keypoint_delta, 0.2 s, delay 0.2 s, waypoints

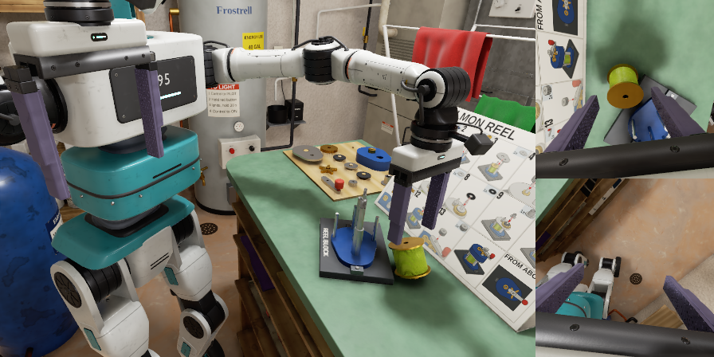R -194 186 398, 0 100 0, -53 0 -85, 128. L 276 373 534, 2 100 -3, -86 0 -51, 84. Base. Camera 476, 1 45 89, 100 -1 0

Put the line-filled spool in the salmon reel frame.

R500500500 L500500500500500500500500500 B499500500
